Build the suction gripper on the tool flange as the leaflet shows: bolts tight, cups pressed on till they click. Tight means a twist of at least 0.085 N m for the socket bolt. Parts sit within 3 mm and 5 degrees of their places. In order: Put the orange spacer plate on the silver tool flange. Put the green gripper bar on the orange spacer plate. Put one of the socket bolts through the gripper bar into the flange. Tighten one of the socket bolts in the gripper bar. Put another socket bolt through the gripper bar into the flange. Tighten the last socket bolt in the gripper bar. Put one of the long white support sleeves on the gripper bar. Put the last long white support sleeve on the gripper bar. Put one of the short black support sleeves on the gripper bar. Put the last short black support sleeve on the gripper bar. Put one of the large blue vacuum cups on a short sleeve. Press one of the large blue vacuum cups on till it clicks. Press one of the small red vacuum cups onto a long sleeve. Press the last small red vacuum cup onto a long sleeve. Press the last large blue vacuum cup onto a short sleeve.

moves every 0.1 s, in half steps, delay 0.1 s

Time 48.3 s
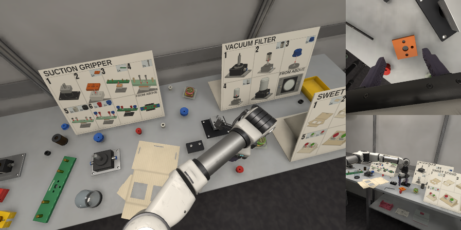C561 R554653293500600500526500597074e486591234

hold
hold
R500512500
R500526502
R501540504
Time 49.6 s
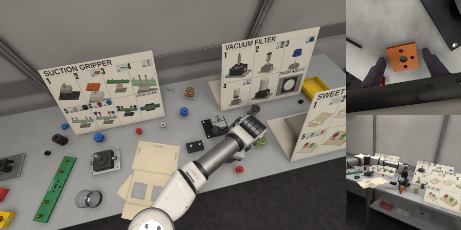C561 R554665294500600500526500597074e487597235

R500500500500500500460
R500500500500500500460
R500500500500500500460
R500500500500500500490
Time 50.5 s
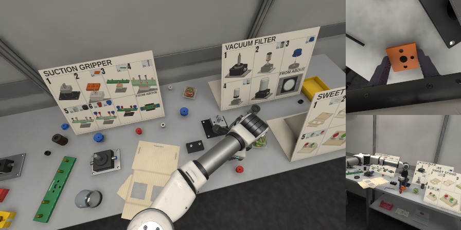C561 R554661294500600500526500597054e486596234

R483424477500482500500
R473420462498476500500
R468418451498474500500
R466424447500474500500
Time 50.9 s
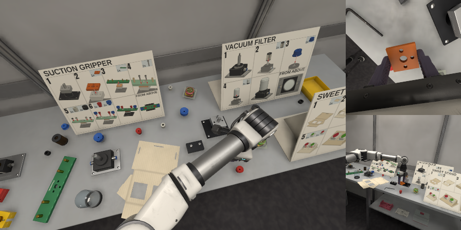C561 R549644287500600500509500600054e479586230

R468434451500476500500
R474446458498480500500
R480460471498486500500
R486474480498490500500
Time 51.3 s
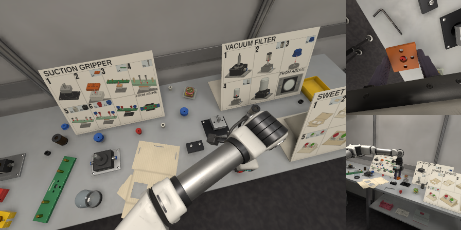C561 R544632279500600500495500600054e472579223

R494486491
R497496496500498500500
R500500500
hold
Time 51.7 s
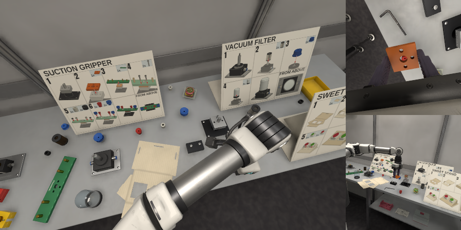C561 R543631277500600500493500600054e471578222

hold
B504496500
B512489500
B522480500
B530472500
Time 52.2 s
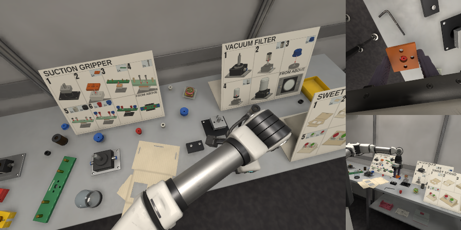C561 R543630279500600500493500600054e471578225

B536466500
B541462500
B543460500
B543460501
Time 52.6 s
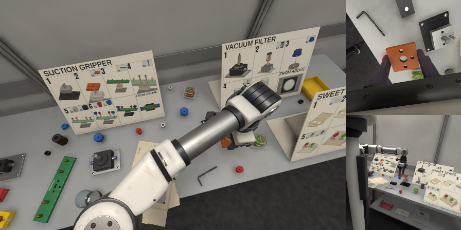C561 R545630299500600500493500600054e473578244

B541462501
B537465500
B531471500
B523478500
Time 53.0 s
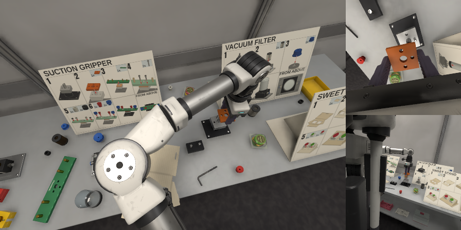C561 R547631322500600500492500600054e475578267

B514487500
hold
hold
R499498496 B500500500
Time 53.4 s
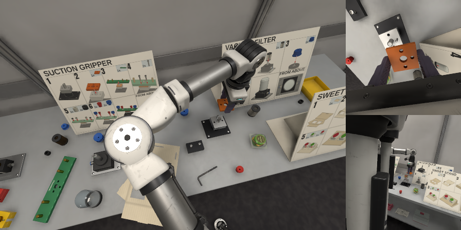C561 R548631331500600500492500600054e477578276

R496502491500496500500
R493508483500492500500
R489512472500488500500
R485512466500486500500
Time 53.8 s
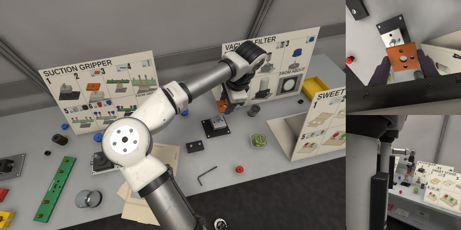C561 R547632329500600500489500599054e474578274

R487522472500486500500
R492530479498486500500
R496530489
R499524496
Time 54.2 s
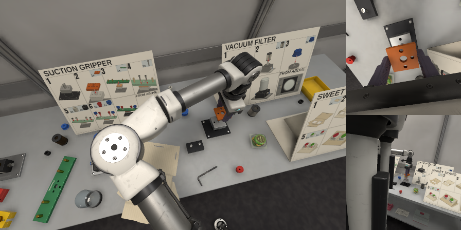C561 R545636323499600500479500598054e471579272

R500514500
hold
hold
R500508500
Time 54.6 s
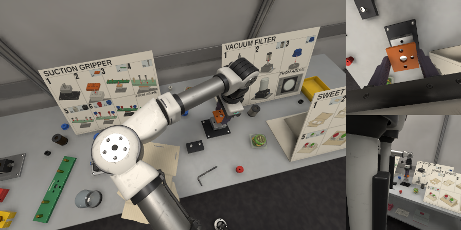C561 R545639323499600499479500598054e470580272

R498518500
R498522500
R498520500
R500518500
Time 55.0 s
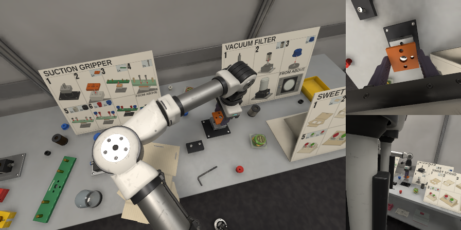C561 R545642323500600500479500598054e470581272

R500518500
R500522500
R500524500
R500524500
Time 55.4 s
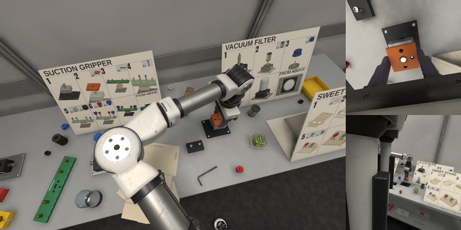C561 R545646323499600499479500598054e470583273

R500522500
hold
R500504500
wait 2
R500504500500498500512
hold
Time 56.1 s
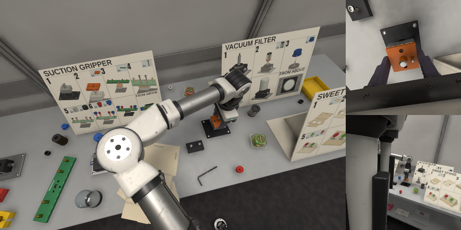C561 R545650323500600499479501598054e470585273

hold
hold
R500492500
R500478500
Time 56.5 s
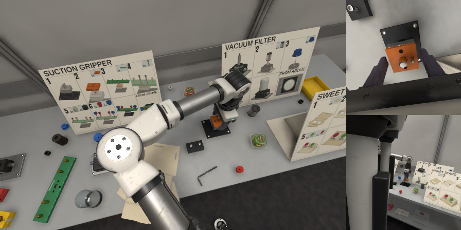C561 R545650323500600499478501598066e470585273

R498460500500498500500
R496446499500492500500
R485444495500480500504
R467450488500468500500
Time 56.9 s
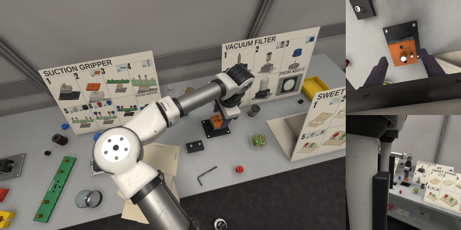C561 R544643323500600499476500597066e470582272

R449466479500458500500
R436482473500450500500
R419492469500442500500
R405494463500434500500
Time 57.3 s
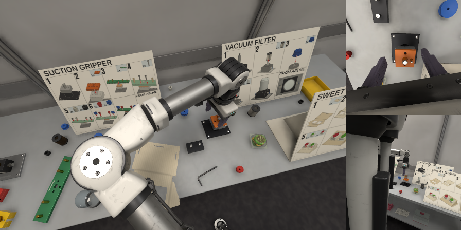C561 R533635319500600500446500584070e460576260

R394494459500430500500
R392494457500426500500
R390496458500424500500
R390496458500424500500
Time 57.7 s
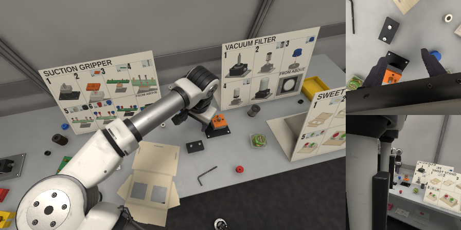C561 R514634312500600500415500553070e452573246

R390494458498424500500
R390494458498426500500e476492407
R390494458498426500500
R390494458500424500500
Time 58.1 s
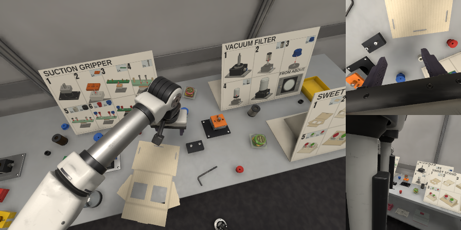C561 R492633303501600500400501501070e445570225

R390494458500424502500e494490416
R392494457500424502500e490518425
R390496458498426500500e491524430
R390496458498426500500e498510435
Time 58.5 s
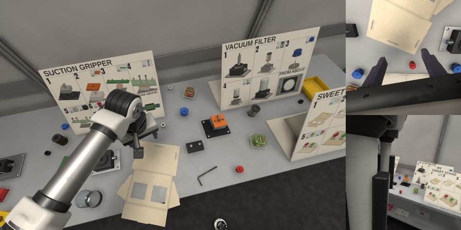C561 R466632294500600501418501443070e442572204

R390494458500424500500
R392494457500424500500
R390494458498424500500
R390494458498426500500
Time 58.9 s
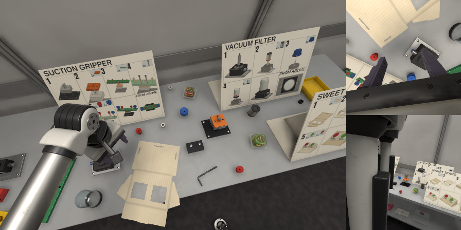C561 R446631286501600501453501412070e443571195

R390494458498426502500
R392494457500424502500
R392496457500424502500
R390496458500426500500
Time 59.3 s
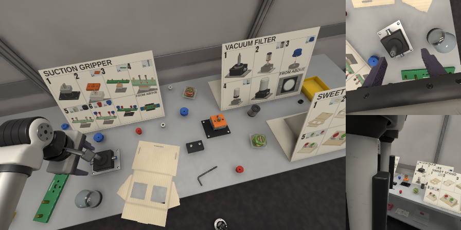C561 R424630278501600501505500400070e444569189

R390496458498426500500
R393498459498426500500
R399512460498426502500
R403530461500428502500
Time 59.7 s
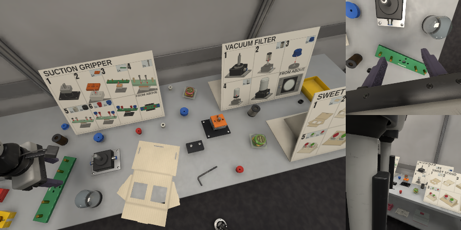C561 R401629269501600500555500417070e444569190

R419554469500432500500
R439576479500434500500
R463584489498438500500
R483580495498446502500
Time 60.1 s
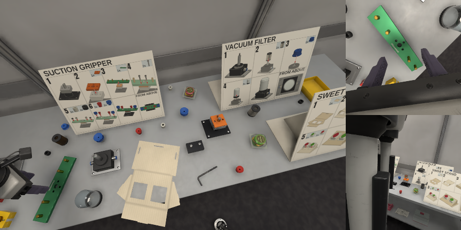C561 R383641263501600501591500459070e441577194

R493566497498460502500
R498548500500476502500
R500528502500488500500
R502512500
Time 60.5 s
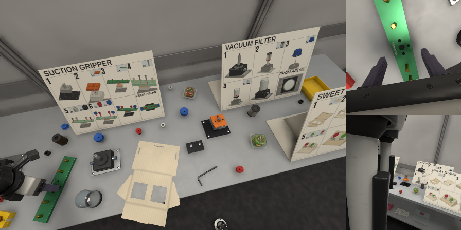C561 R381652262500600500598500482070e440581194

R500502500
R500500500
hold
R500506502
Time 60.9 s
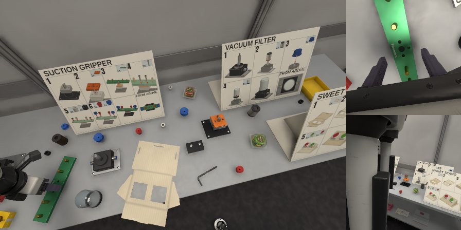C561 R381654262500600500599500484070e440582194

R498516502
R497530505
R497542505
R497544505
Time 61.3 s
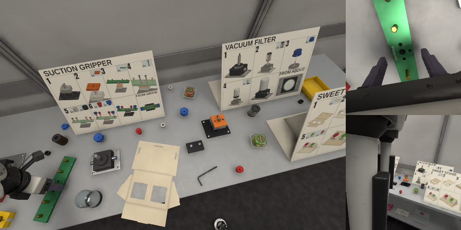C561 R381658263500600500599500484070e440583195

R498536502500498502500
R500522500500500502460
R500510500500500500460
R498502500500500500460
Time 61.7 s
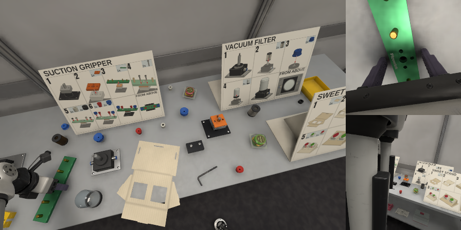C561 R381664263500600500599500484070e439587196

hold
R500500500500500500460
R500498500500500500490
R500492500500500500490
R500478500500500500490
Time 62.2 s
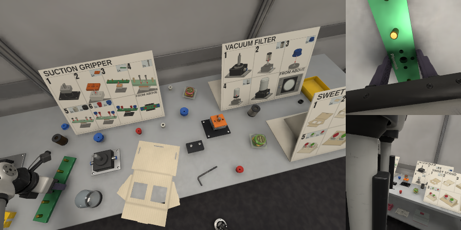C561 R381665263500600500599500484050e439587196

R500456500
R500434498
R504414499500506500500
R507398503500518500500
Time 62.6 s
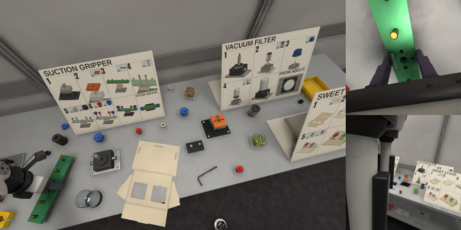C561 R381657263500600500599500484050e440583196

R522394508500538500500e513456491
R542396516500558500500
R566416524500572500500
R586440533500576500500
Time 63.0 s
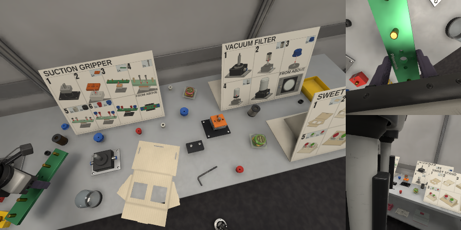C561 R385637265499600500592501460050e442574194

R601468538500578500500
R608486543500578498500
R610496544500578498500
R613500546500578498500
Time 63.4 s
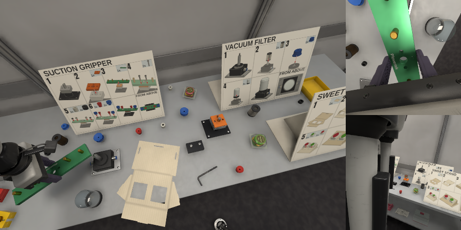C561 R405629272499600500557501418050e445568190

R612500544502578500500
R612500544502578500500
R612500544500578498500
R612500544500578498500
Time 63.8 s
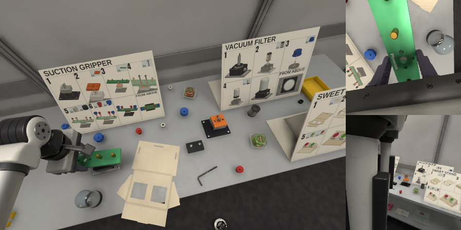C561 R430629282499600501498501400050e445568192

R612500544500578500500
R612500544500578500500e490512545
R612500542500578500500e490516553
R610500542500578498500
